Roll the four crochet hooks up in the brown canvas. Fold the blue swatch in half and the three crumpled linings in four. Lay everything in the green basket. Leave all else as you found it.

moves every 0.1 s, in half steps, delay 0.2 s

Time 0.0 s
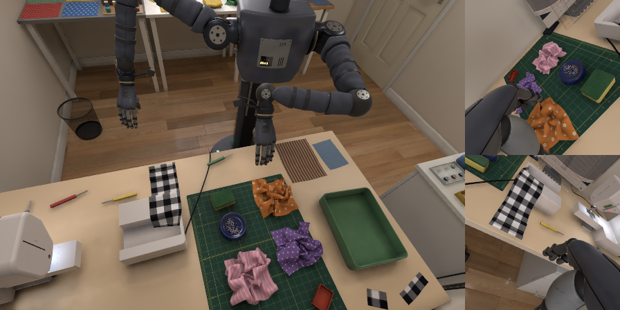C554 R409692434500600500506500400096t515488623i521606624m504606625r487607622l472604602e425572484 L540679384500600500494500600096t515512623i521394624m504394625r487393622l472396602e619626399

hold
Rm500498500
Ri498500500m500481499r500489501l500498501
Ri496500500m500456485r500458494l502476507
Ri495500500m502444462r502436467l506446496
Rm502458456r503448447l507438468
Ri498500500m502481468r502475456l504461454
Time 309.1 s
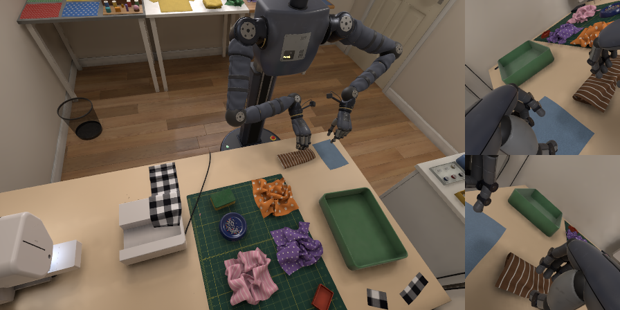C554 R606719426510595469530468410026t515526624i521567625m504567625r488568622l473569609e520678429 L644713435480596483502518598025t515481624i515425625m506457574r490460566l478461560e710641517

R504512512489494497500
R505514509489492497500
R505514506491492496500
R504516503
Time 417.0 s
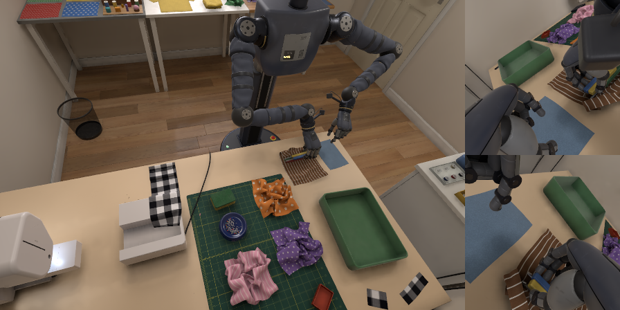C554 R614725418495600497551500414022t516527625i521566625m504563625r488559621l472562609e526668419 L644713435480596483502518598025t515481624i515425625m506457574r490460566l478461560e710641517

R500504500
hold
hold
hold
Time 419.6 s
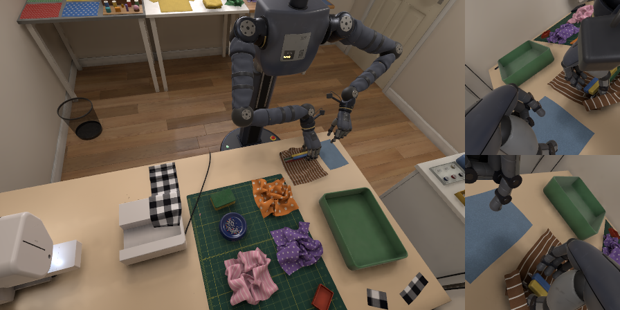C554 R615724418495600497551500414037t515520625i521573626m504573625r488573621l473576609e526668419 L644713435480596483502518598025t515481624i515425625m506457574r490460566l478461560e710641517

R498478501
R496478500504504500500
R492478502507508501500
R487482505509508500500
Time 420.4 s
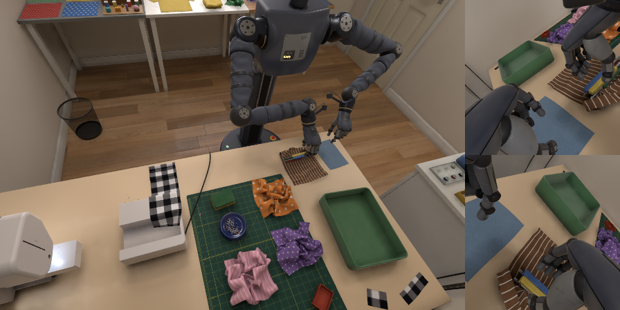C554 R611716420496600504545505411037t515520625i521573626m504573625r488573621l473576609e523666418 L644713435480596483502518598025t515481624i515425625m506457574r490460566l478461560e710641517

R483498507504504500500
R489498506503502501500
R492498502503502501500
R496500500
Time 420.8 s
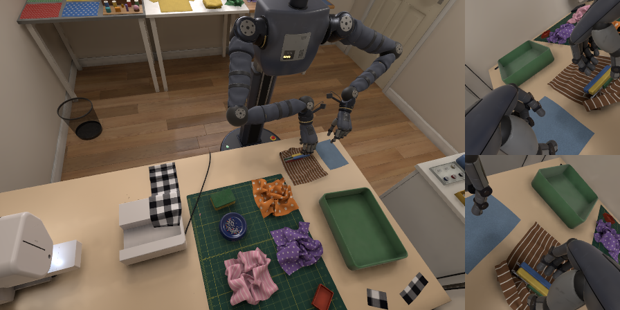C554 R607715421496600507542508410037t515520625i521573626m504573625r488573621l473576609e520666418 L644713435480596483502518598025t515481624i515425625m506457574r490460566l478461560e710641517

hold
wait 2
Rt500497500i499505501m500496498r500499500
Rt499487501i497516502m500483487r500488495l501494499
Rt499476500i495526500m501475471r501474478l504478490
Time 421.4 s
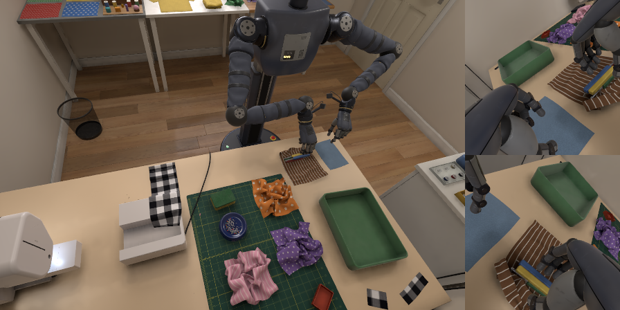C554 R607715421496600508542509409037t515520625i521573626m504573625r488573621l473576609e520666418 L644713435480596483502518598025t515481624i515425625m506457574r490460566l478461560e710641517

Rt500472498i495527497m502476456r502469459l507463470
Rt501479497m502487467r502479456l504471455
Rm501498482r501492471l502487462
Rm500500492l500499482
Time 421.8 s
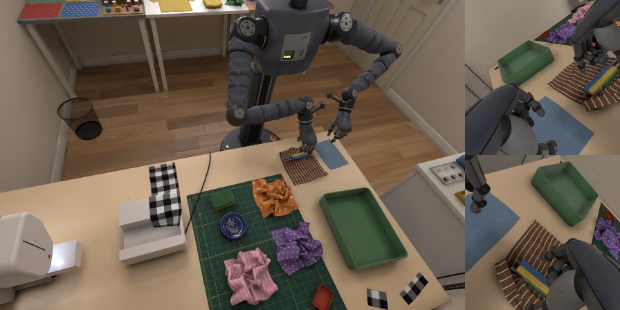C554 R607715421496600508542509409063t515495625i516601625m505545588r489543590l478544590e520666418 L644713435480596483502518598025t515481624i515425625m506457574r490460566l478461560e710641517

Rm500500495r500500494l501500495
Rt500509501i500496501r500501495l500501498
R496498502500496500500t500517501i500489501
R493498504500492500500i499488501
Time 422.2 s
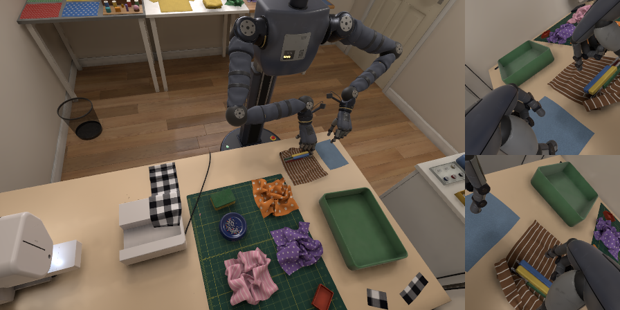C554 R607715421496600508542509409071t516488623i515605624m506544575r490539569l479538562e520666418 L644713435480596483502518598025t515481624i515425625m506457574r490460566l478461560e710641517

R488498504500488500500t499512500i499487500
R487498505501484502500t500507500i500487500
R482498505503478501500t499506500i500497500e474480489
R479496507503474501500t501516499i501489500m500500498r500500498l501500498
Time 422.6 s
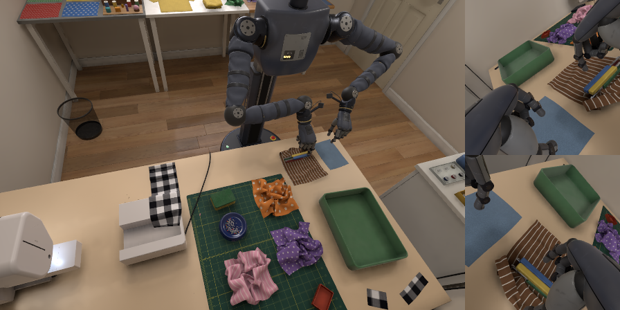C554 R605715422496600508548509413046t515506624i515590625m506544574r490540566l478539560e516665417 L644713435480596483502518598025t515481624i515425625m506457574r490460566l478461560e710641517

R476496506503474501500t500504500i500496500m501500500r500500499l501500499
R476498506503474501500t501512499i501485499m500500498r500500498l500500498
R478500505502474504500t500494500i500501500m500500501r500500501l500500501
R478500505502474504500
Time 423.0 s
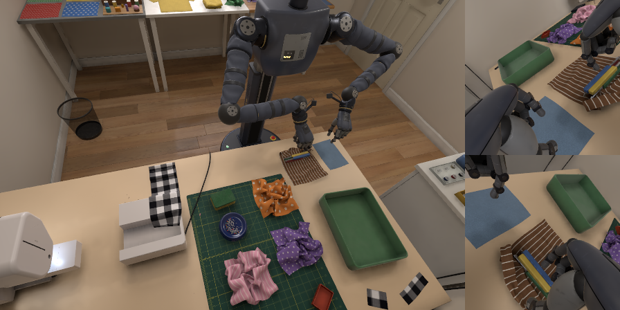C554 R601715423493599508563511423030t515517624i515580625m507544573r490540565l479539559e509660415 L644713435480596483502518598025t515481624i515425625m506457574r490460566l478461560e710641517

R477500503503472501500
R477500503503472501500
R475506504504474503500
R475514504504476503500
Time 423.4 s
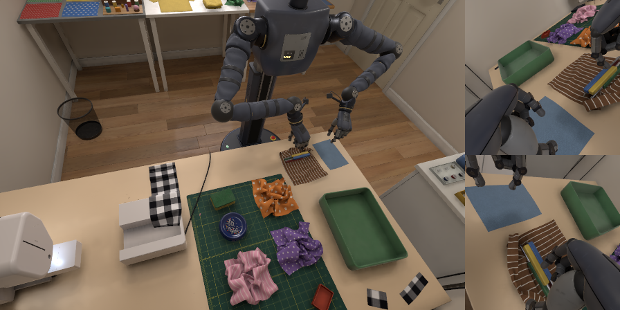C554 R595715424490599508577513437035t516512624i515581625m506544574r490540566l479539560e502656415 L644713435480596483502518598025t515481624i515425625m506457574r490460566l478461560e710641517

R478522500502478504500
R482526500502480504500
R487522500502486504500e492490497
R491516500501490502500
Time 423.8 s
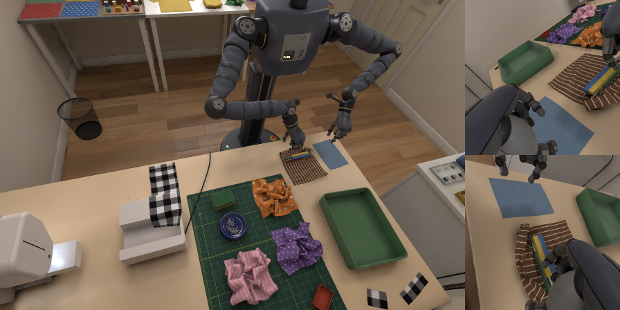C554 R590718424486599507586516452036t515512624i515581625m506544574r490540566l479539560e497654415 L644713435480596483502518598025t515481624i515425625m506457574r490460566l478461560e710641517

R496508500
hold
hold
hold
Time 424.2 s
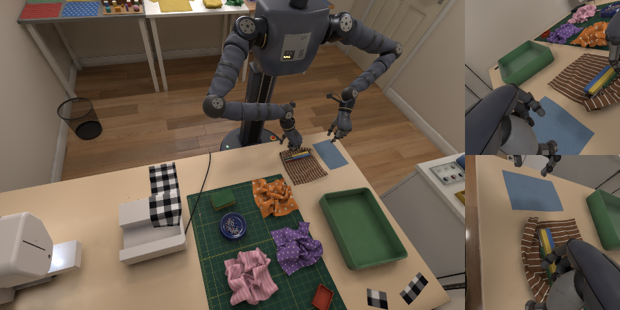C554 R589721424484598507589517458036t515512624i515581625m506544574r490540566l479539560e497653415 L644713435480596483502518598025t515481624i515425625m506457574r490460566l478461560e710641517

R500502500
R500504500
R500508500
R500512500
R500514500
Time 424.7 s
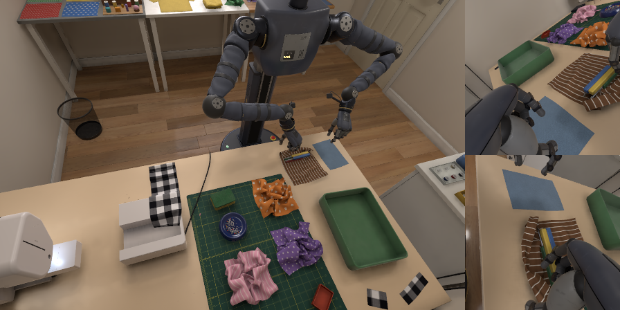C554 R589722424484598507589517458036t515512624i515581625m506544574r490540566l479539560e497653415 L644713435480596483502518598025t515481624i515425625m506457574r490460566l478461560e710641517

R498516501
R498516501
R495514503
R489510501
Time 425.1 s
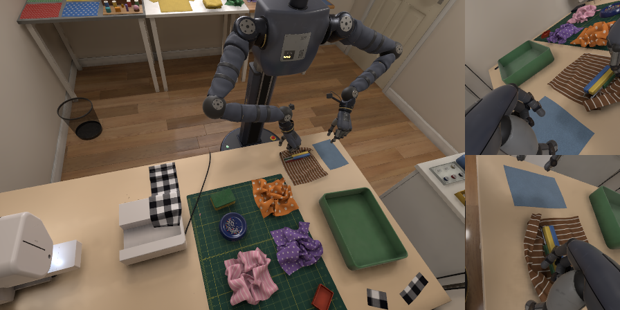C554 R588725425484598507589517458036t515512624i515581625m506544574r490540566l479539560e497655416 L644713435480596483502518598025t515481624i515425625m506457574r490460566l478461560e710641517

R485504501
R482500500
R481500503
R483500502
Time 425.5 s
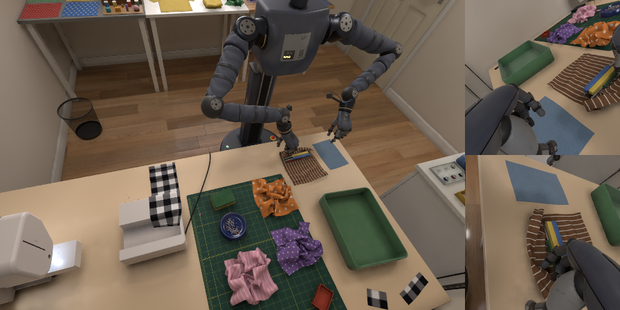C554 R586727425484598507589517458036t515512624i515581625m506544574r490540566l479539560e494655417 L644713435480596483502518598025t515481624i515425625m506457574r490460566l478461560e710641517

R482500500
R481500503
R481502503
R482502505
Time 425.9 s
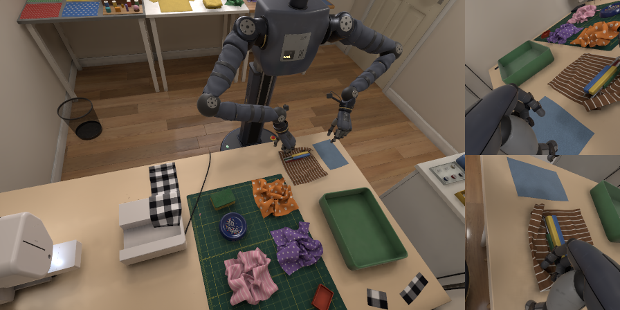C554 R582727425484599507589517458036t515512624i515581625m506544574r490540566l479539560e490654419 L644713435480596483502518598025t515481624i515425625m506457574r490460566l478461560e710641517

R482500505
R482500505
R483500507
R484500508
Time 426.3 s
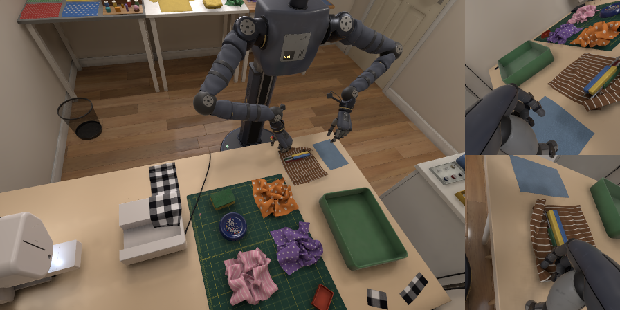C554 R578727426484598507589517458036t515512624i515581625m506544574r490540566l479539560e487653420 L644713435480596483502518598025t515481624i515425625m506457574r490460566l478461560e710641517

R483500507
R483500507
R484500508
R484500508
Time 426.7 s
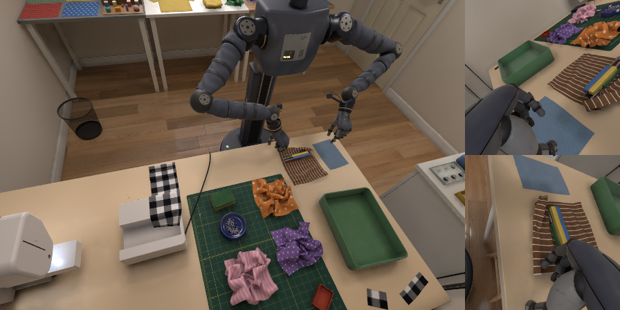C554 R574727428484599507589517458036t515512624i515581625m506544574r490540566l479539560e483653422 L644713435480596483502518598025t515481624i515425625m506457574r490460566l478461560e710641517

R486500507
R485498510
R485498510
R487498509e492492502
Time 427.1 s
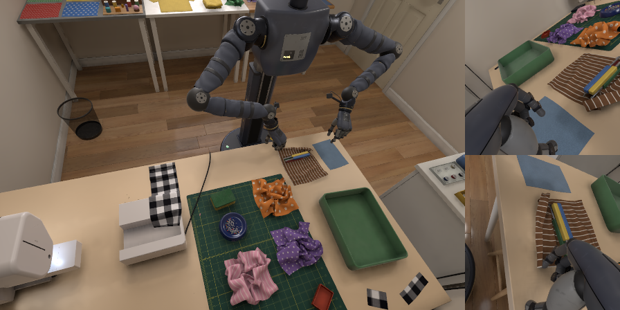C554 R572727429484599507589517458036t515512624i515581625m506544574r490540566l479539560e481652423 L644713435480596483502518598025t515481624i515425625m506457574r490460566l478461560e710641517

R490496507
R494496505
R496498505
hold
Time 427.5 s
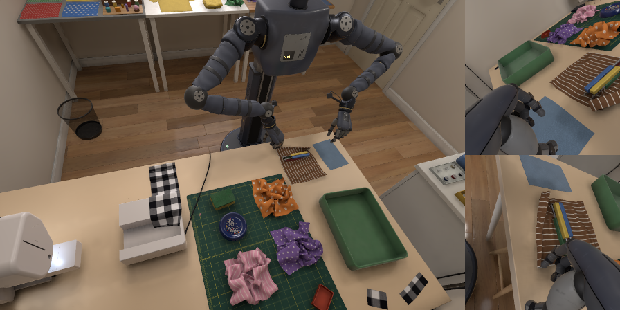C554 R569726431484599507589517458036t515512624i515582625m506544574r490540566l479539560e478651424 L644713435480596483502518598025t515481624i515425625m506457574r490460566l478461560e710641517

hold
hold
hold
hold
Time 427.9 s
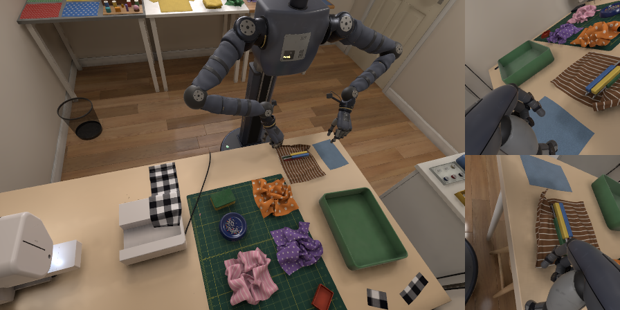C554 R569726432484598507589517458036t515512624i515582625m506544574r490540566l479539560e478651424 L644713435480596483502518598025t515481624i515425625m506457574r490460566l478461560e710641517

R500498500502504499500t500505500i500497500 L496500500t501497500i500503500
R500494500503508496500t500513500i500488500 L491500500503500501500t501495500i500505500
R500492500502512495500 L486500498
R503490501503518492500t500506500i500494500r500500499l500500499 L481500499504498503500t500496500i500505500
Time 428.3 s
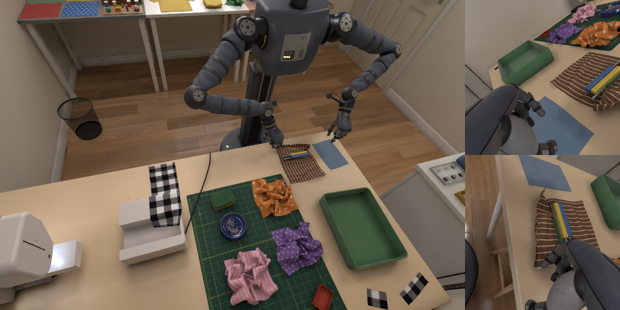C554 R569725432486599509588517455030t516516624i515578625m506544574r490540566l479539560e478651425 L643713436479596484502517598022t515479624i515428625m506457574r490460566l478461560e710641517

R504486500504524491500t500499500i500498500r501500500l500499500 L477500499506498503500t500497500
R504486500504526491500t500499500i500497499r501500500 L473500496507498505500i500504499
R506486499505526488500t500511498i501486497m500500498r500500498l501500499 L472502494507498505500t500488497i501512497m500500498r500499498l501500498
R506488499505526488500t500502500i500498500m500500501r499500500l501500500 L473502496507496505500t500498500i500503500m499500500r500499500l501500500
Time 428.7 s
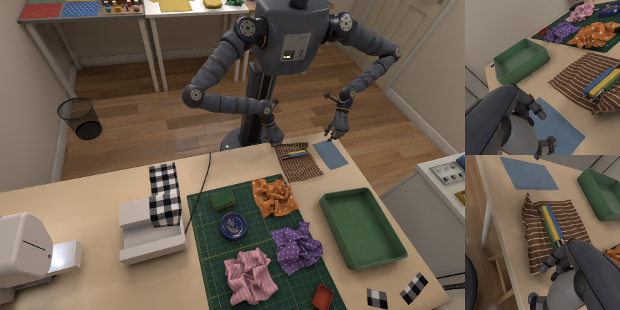C554 R570723432492599512582513444021t515522624i515572625m506544574r490540566l478539559e476652427 L639713435478597486501514599016t515475624i515432625m506457574r490460566l478461560e710643515

R508490498503528489500t500505499i500496499m499500500 L471502497506496503500t501491498i501509498m500500498r500500498l500500498
R509494500503528489500t499496501i499506501m500500501l500500501 L470500495506498503500t500505502i499494502m500500501r500500501l500500501
R510496502503528489500 L472502494507498505500
R509498500503528489500i499504501 L472502494507498505500
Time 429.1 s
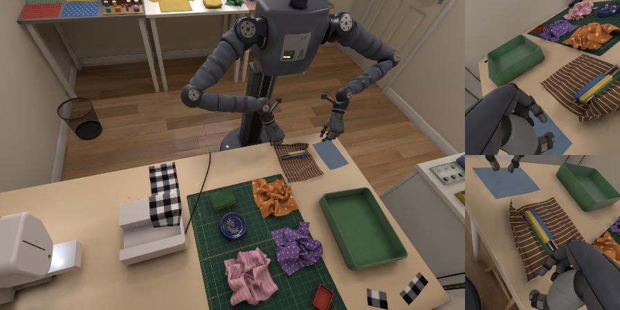C554 R572721432505599516568509427012t515527623i516565624m506544574r490540566l479539560e474656431 L632713434474596491498508600004t516468623i516440624m506457573r490460565l479461558e708648508

R511500499502528490500e506520511 L472502494509498504500m500500501
R512500501500528491500e510524511 L471502492507498505500
R514502502500528491500e513530511 L473504491506498503500i500499500
R515502499499530489500e515532515 L474504493504498503500
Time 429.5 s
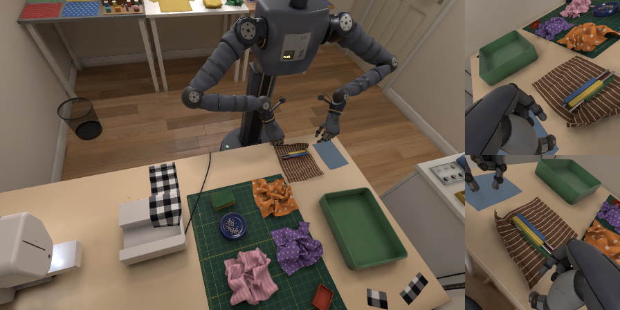C554 R574720432514598516554506416017t515524624i515569625m506544574r490540566l479539560e474659433 L626714434471596496496503600013t515473625i515434626m506457574r490459566l479461560e706650504

R515500499497530490500 L474506493
R515502499498528492500 L474508493e485516476
R515502499499524494500 L477510494
R513502500499520494500 L481508494
